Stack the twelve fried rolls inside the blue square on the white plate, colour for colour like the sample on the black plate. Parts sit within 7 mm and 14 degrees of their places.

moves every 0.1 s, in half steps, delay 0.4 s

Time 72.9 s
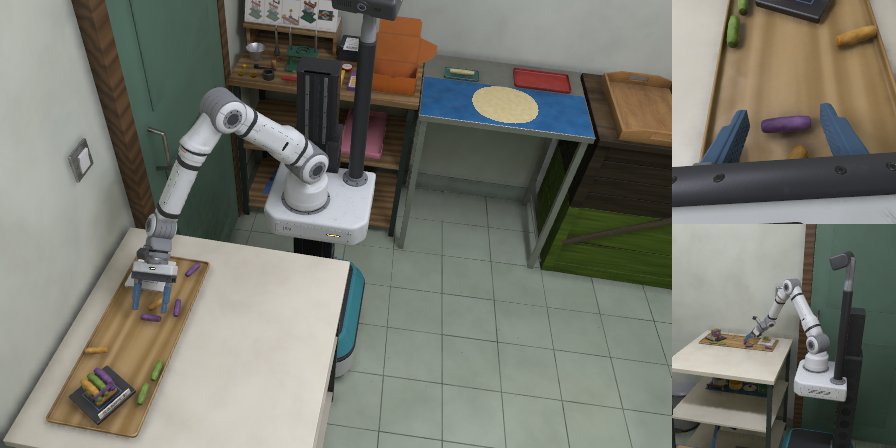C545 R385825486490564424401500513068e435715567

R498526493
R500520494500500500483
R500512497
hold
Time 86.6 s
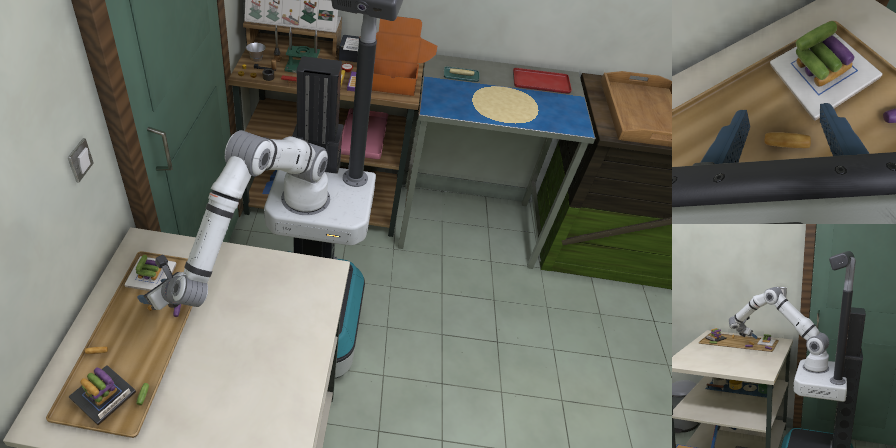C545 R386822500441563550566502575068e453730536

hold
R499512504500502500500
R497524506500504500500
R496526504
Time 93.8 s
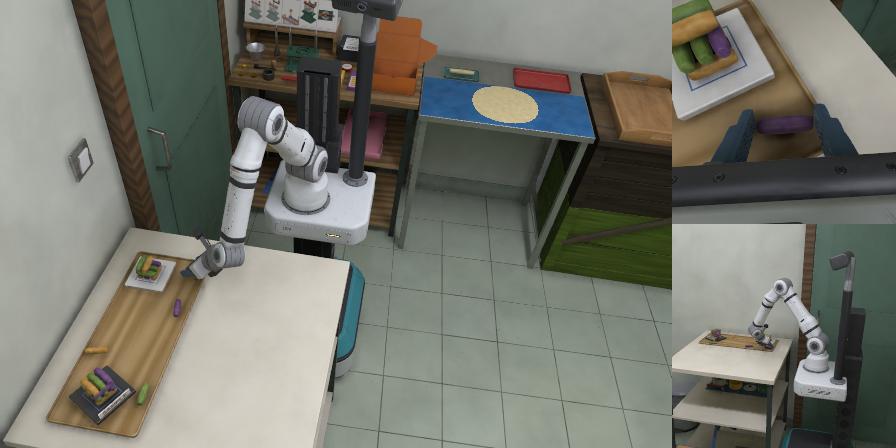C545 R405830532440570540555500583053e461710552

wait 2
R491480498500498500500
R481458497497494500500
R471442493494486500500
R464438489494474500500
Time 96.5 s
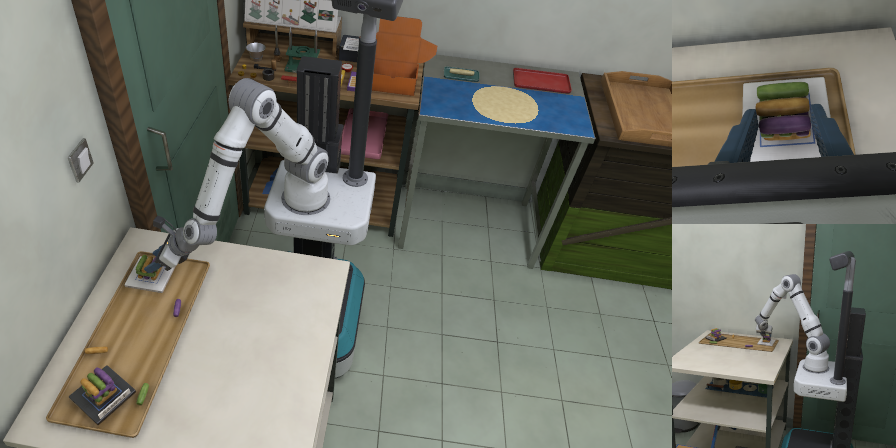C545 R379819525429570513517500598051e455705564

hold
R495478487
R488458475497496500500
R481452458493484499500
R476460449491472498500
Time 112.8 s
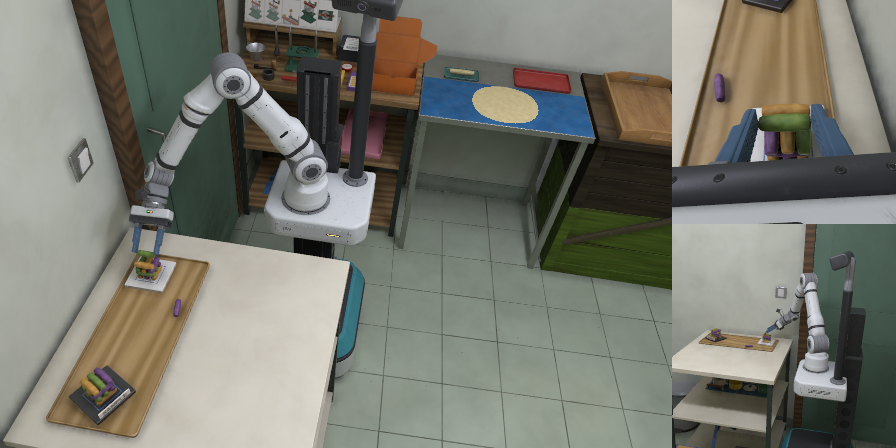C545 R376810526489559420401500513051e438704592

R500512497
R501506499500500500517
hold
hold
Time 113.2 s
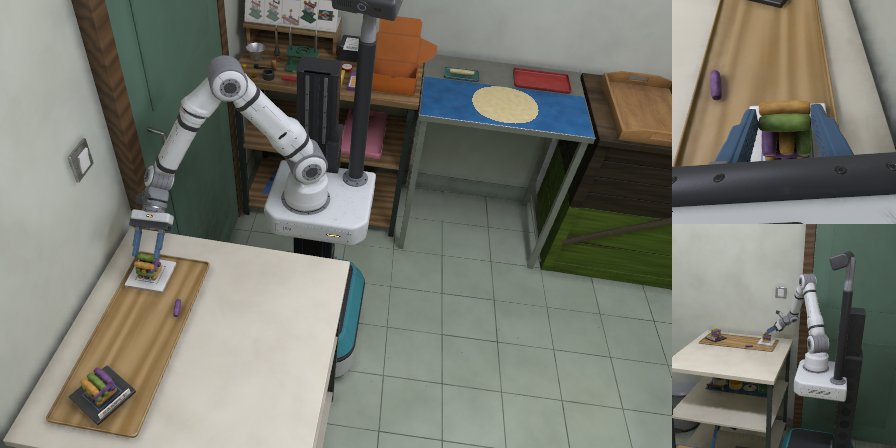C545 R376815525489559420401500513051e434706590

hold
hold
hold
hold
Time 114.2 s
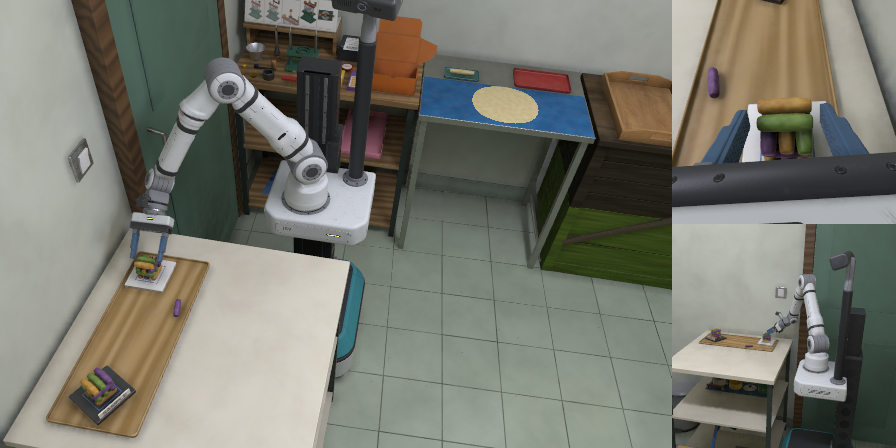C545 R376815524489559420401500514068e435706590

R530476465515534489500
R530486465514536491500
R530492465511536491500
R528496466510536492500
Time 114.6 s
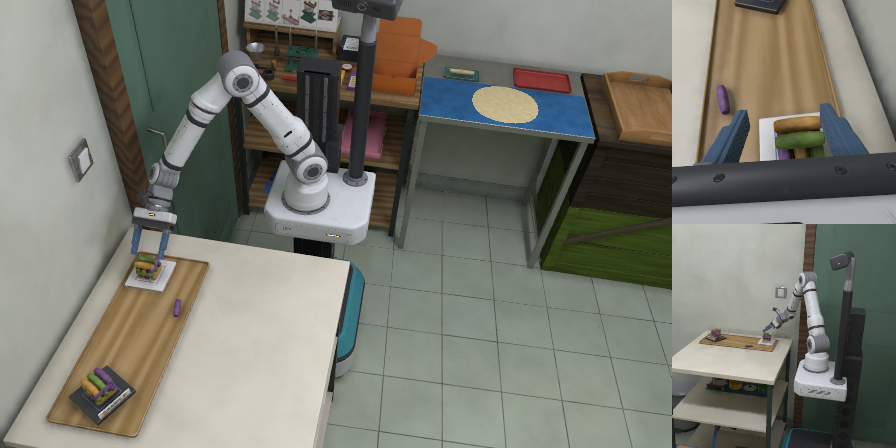C545 R380806519481564426403501526068e449698589

R527500468510536492500
R526506469508536494500
R526508469506538497500
R524514471503538497500
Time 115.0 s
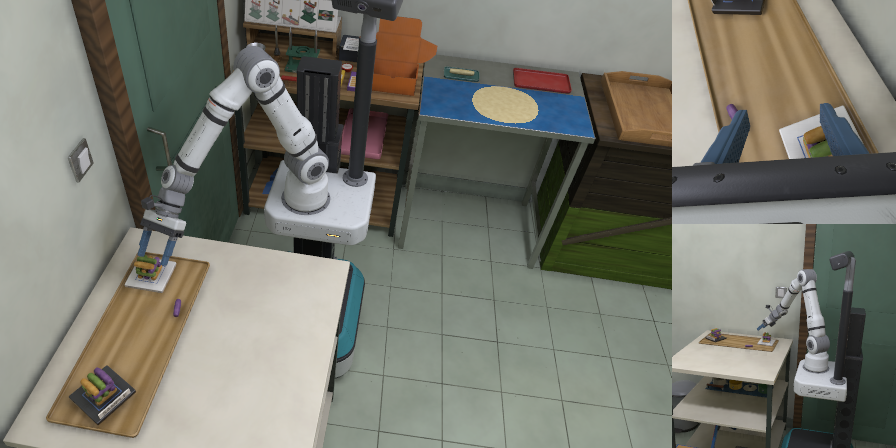C545 R386803512468572439414505550068e459695586

R524518473504538498500
R520524475503538500500
R520528478502538504500
R518532481500538506500
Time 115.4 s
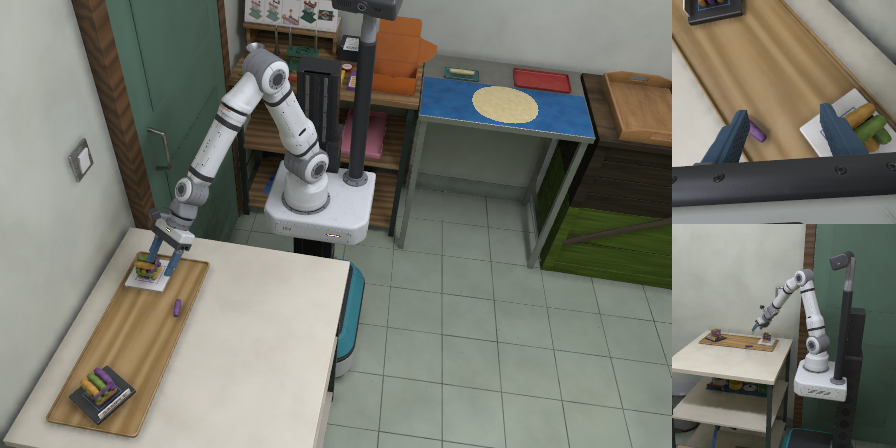C545 R392805506456576453431504572068e464695581

R516534482502538507500
R513538482500538508500
R513542485499536510500
R512544487499532513500
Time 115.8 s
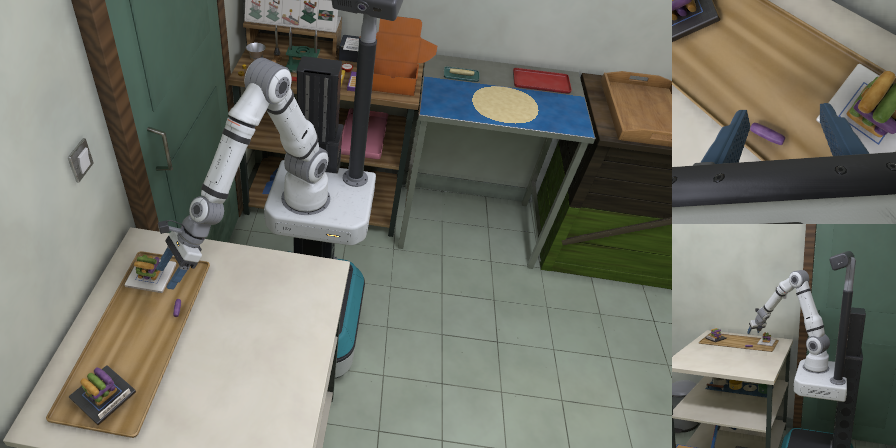C545 R396810501444576468453503588068e465698571

R512542490499528513500
R509538490501524511500
R507530493500518508500
R503518497
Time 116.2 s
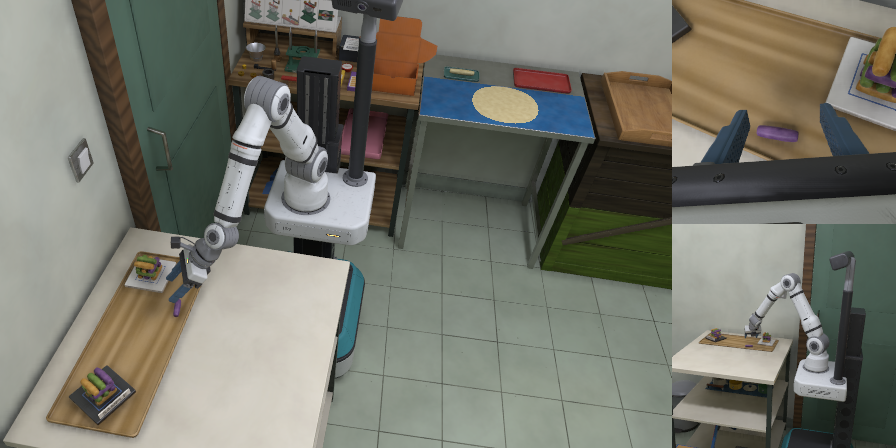C545 R399818497433572484478501598068e465705558

hold
hold
hold
R499512499500502500500
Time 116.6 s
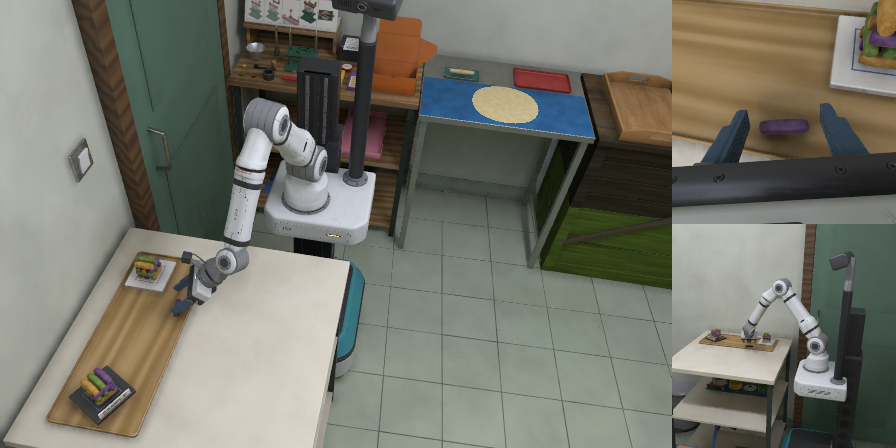C545 R401825495426567495493500600068e465711549

R496524499
R494526497500502500500
R494518500500502500483
R497510500
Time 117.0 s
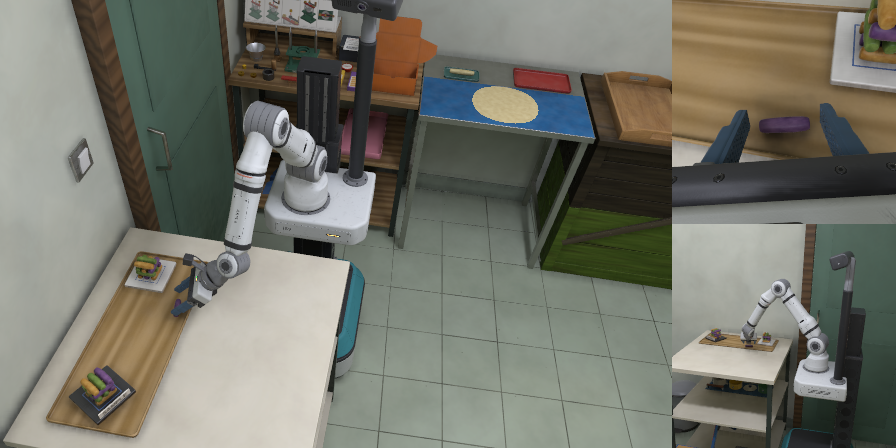C545 R401826495426567495494500600068e465712549

R497506500
hold
R500500500500500500493
hold
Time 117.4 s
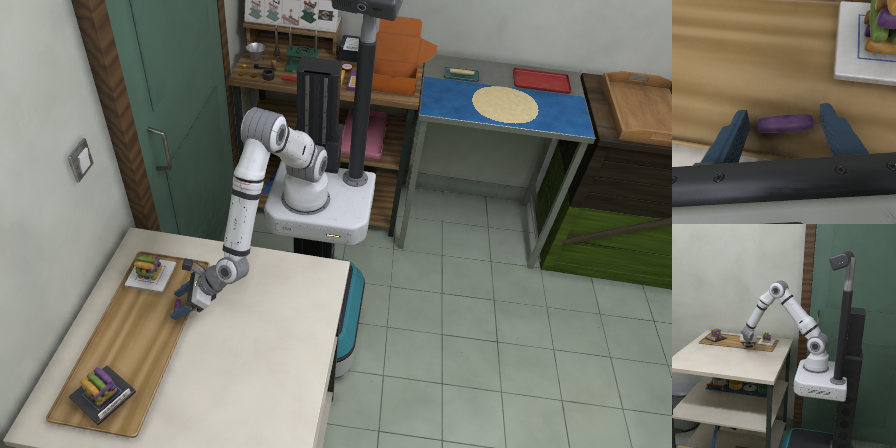C545 R400830495426567497495500600068e463715546

hold
hold
hold
hold
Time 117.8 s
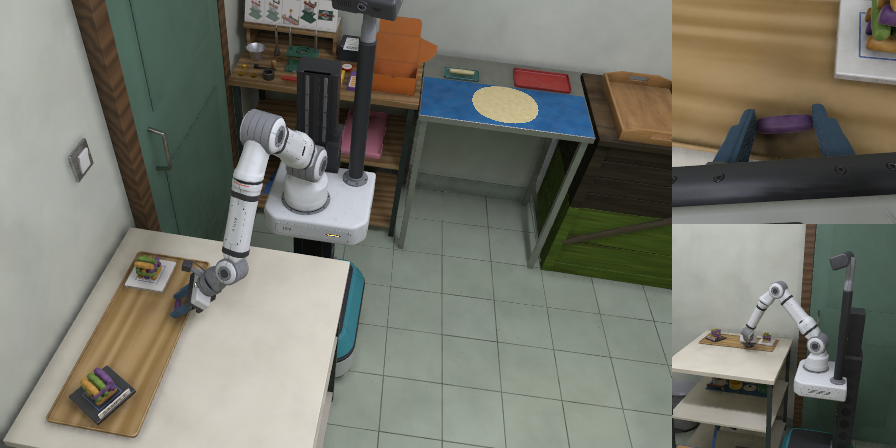C545 R400831495426567497495500600052e463715546

R499480504500498500500
R497458506499494499500
R497444506500484494500
R496444504501476490500
R495446506499470489500
R492448509499466489500
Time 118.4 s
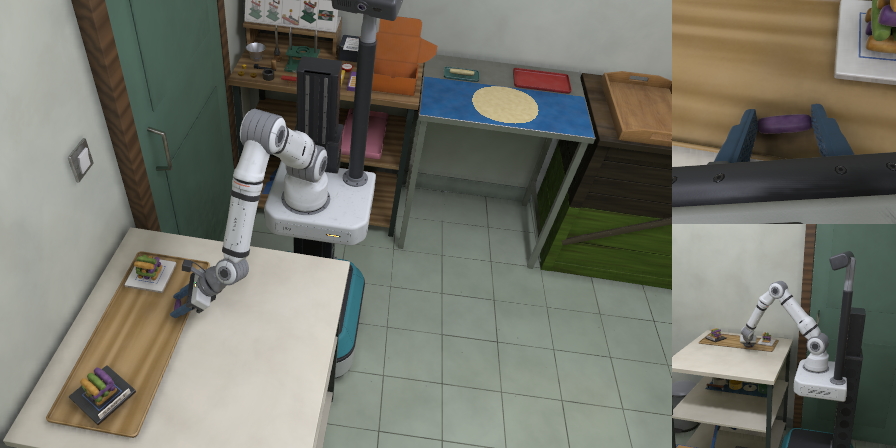C545 R399827496426567495493500600052e464712549

R489454515501464490500
R487460518502462491500
R484466523501462493500
R483470528501464496500
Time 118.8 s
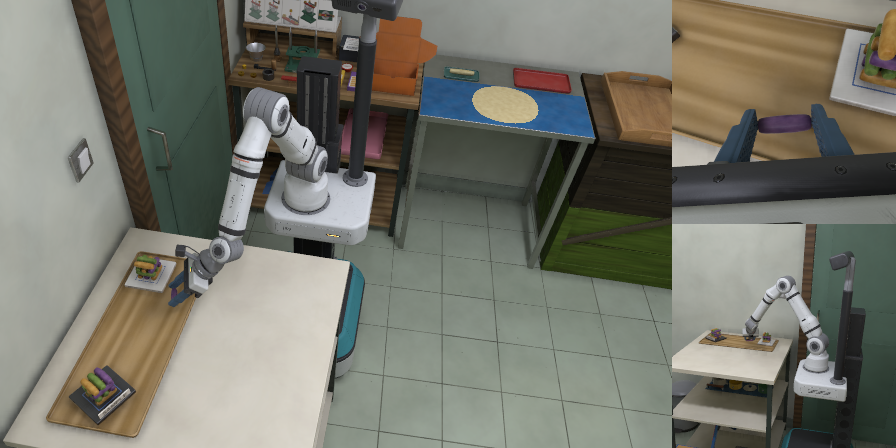C545 R399817497433572483476501597052e465703562

R480478531501464496500
R479484532501464496500
R478490536501464499500
R476492538501462499500
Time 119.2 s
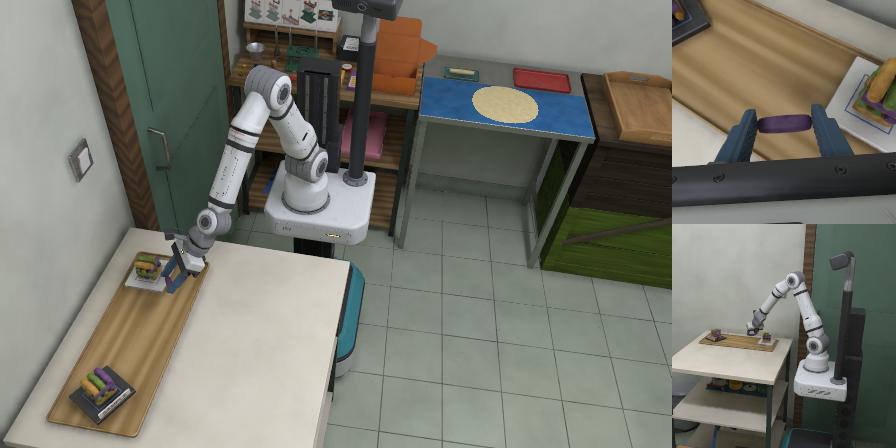C545 R396809501444576467451502587052e465697575

R478498536500462500500
R476500538497464500500
R476502538494464503500
R475502542493464505500
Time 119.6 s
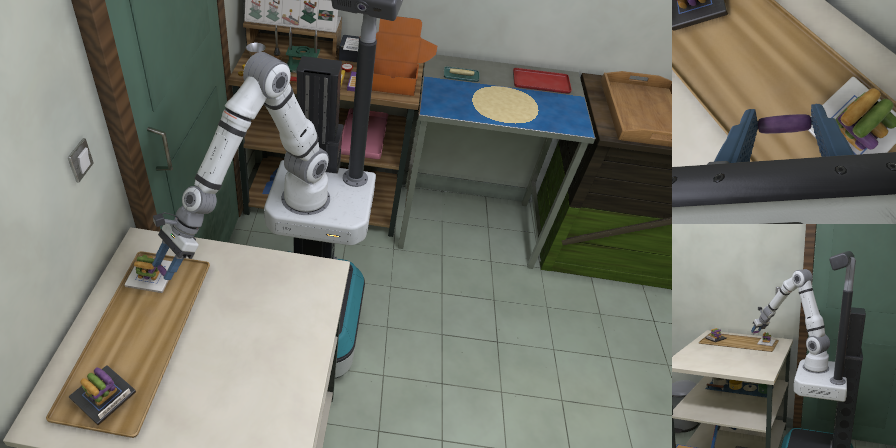C545 R391806508456577455430502571052e462695583

R474504544492464506500
R472506545492464506500
R471510544490468505500
R471514544489472506500
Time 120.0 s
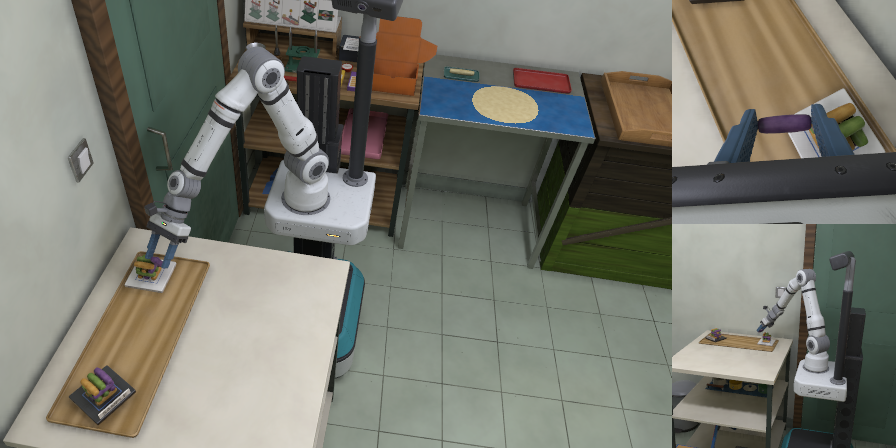C545 R385806517470575441412502547052e457696587

R476516538490480505500
R481516529493486502500
R489510515496492502500
R495504506
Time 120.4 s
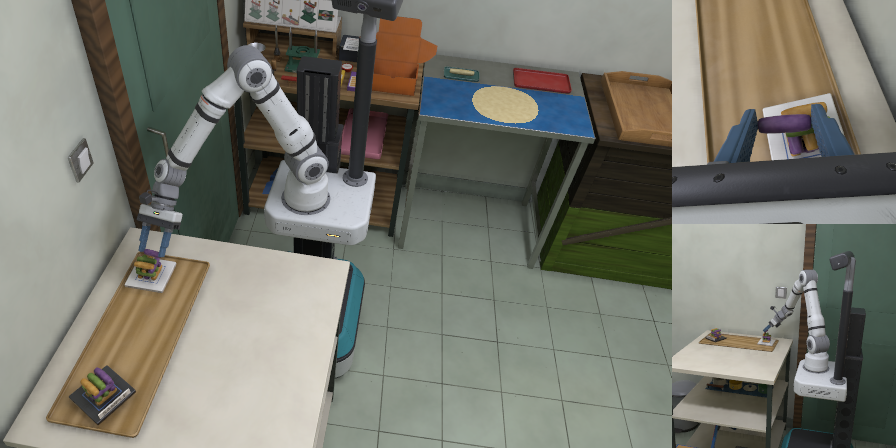C545 R380808525481570432404501527052e447699591

hold
hold
hold
R501514496
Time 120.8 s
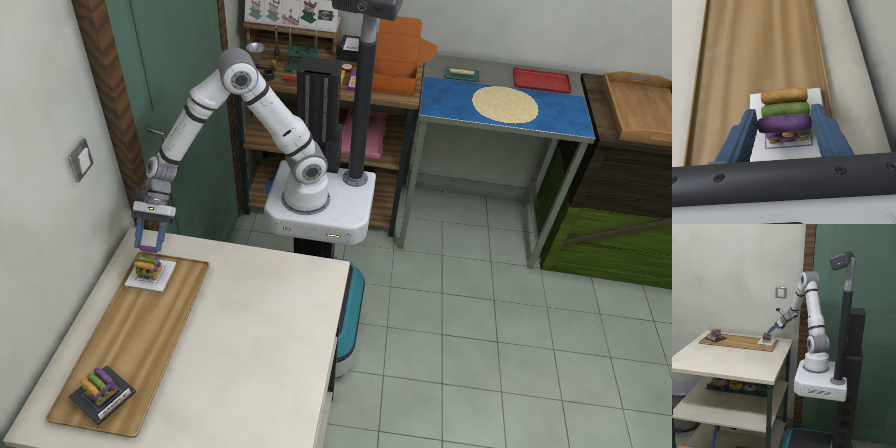C545 R377810530487567427402500518052e442701593

R500526494
R500528494
R498518496
R501510499
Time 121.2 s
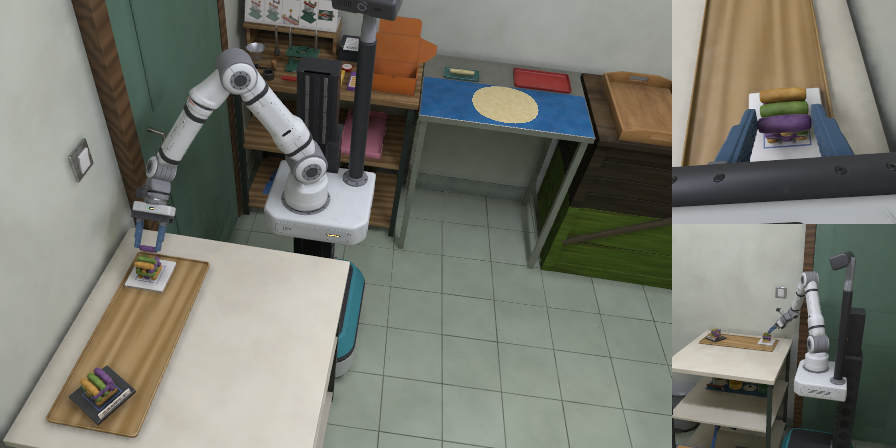C545 R377810530486567427402500518052e442701592

R500506500500500500516
R500502500
hold
hold
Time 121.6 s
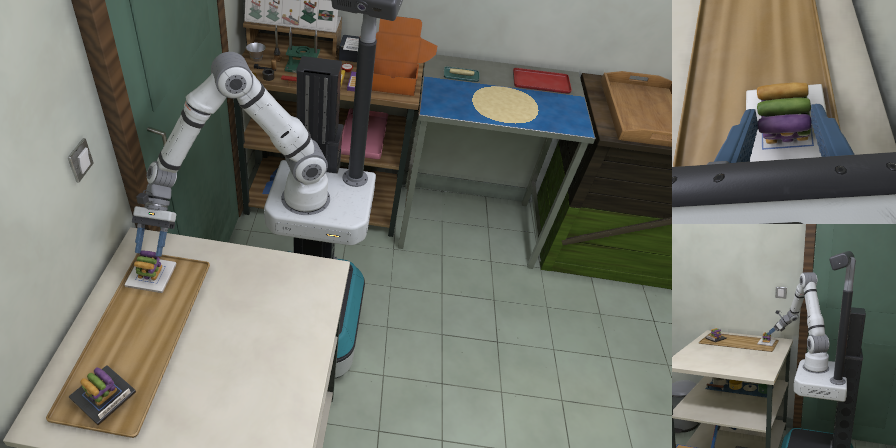C545 R377816529486567427402500518052e438703591

hold
hold
hold
hold
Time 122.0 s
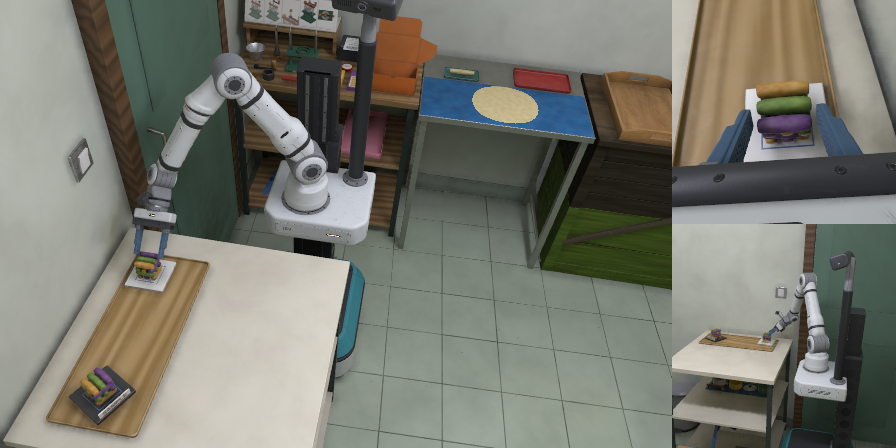C545 R377816529487567427402500518068e438704591

R502480507
R504456517500500500532
R507436534496498502500
R509428546490498502500
R510428563487498502500
R515430573489498501500
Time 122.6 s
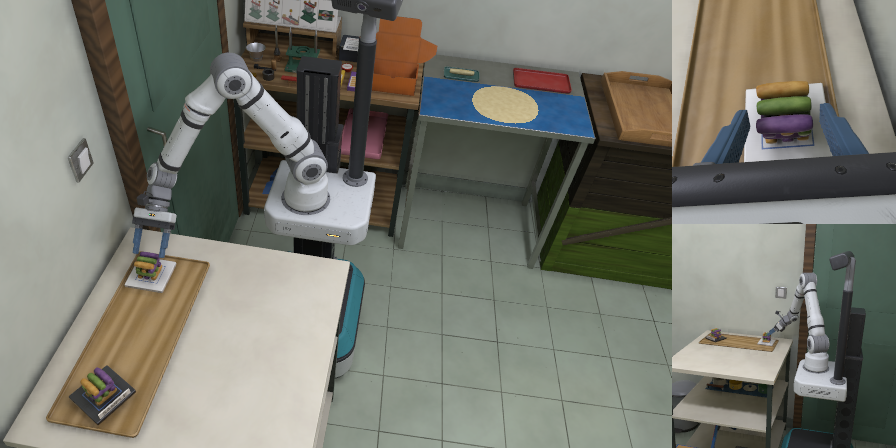C545 R377813530486567427402500518068e441701593

R515440573490498499500
R513450566493500499500
R511462553494502500500
R507472539
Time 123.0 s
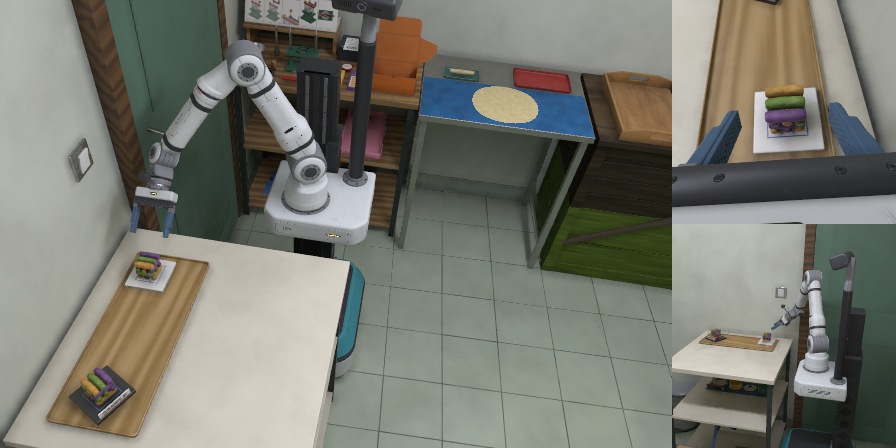C545 R379797543487561422401500517099e451696601

R502486521
R499496507500500500500
hold
hold
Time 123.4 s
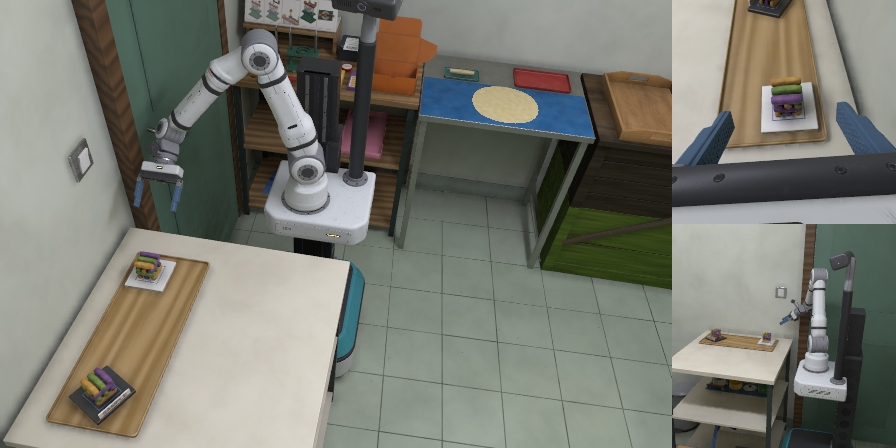C545 R381789554486558420402500518100e459693607

hold
hold
hold
hold
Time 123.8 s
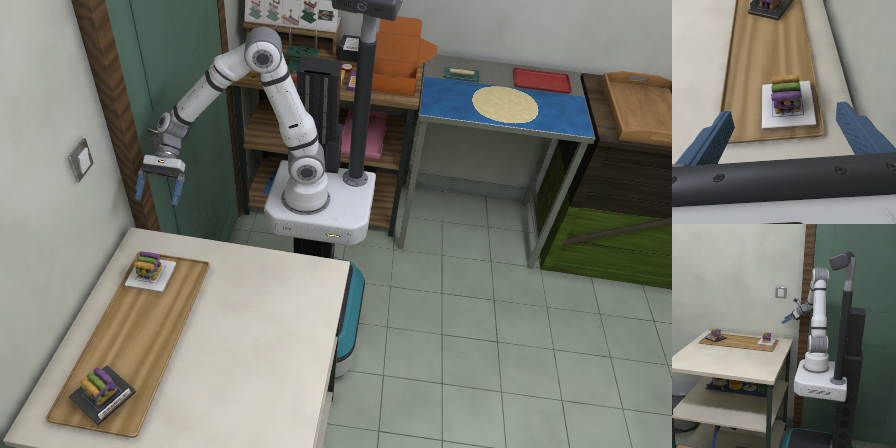C545 R381788556486557419402500518100e459693607

hold
hold
hold
hold
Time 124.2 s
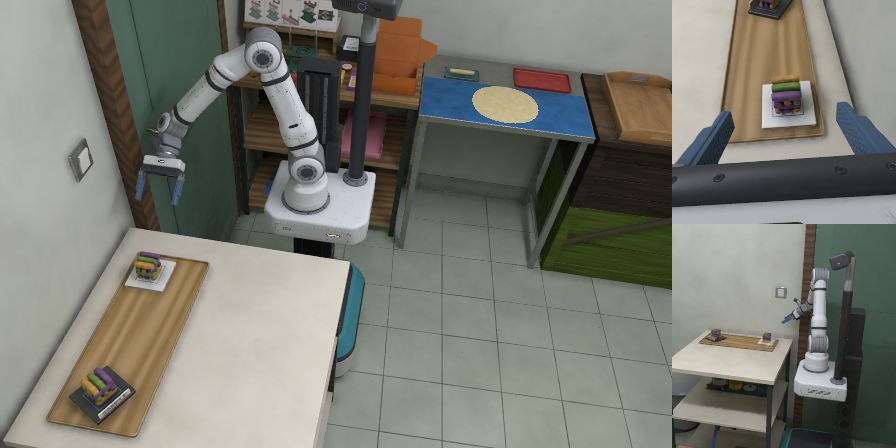C545 R381788555486558419402500518100e459693607

hold
hold
hold
hold
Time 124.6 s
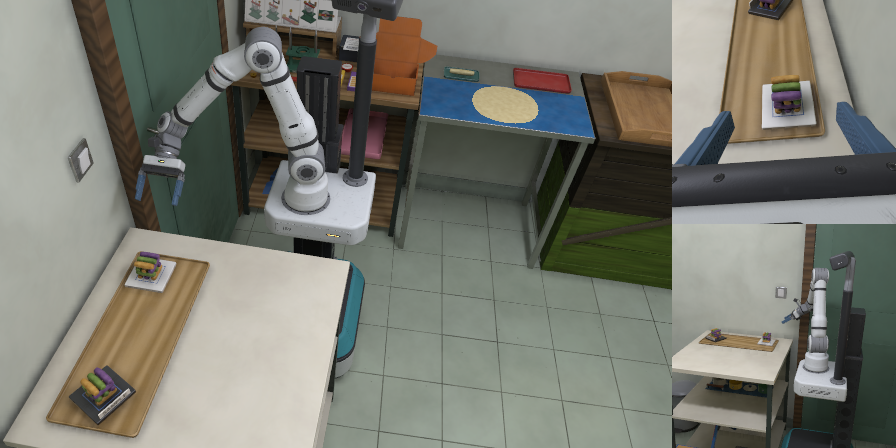C545 R381788555486558419402500518100e459693607

done
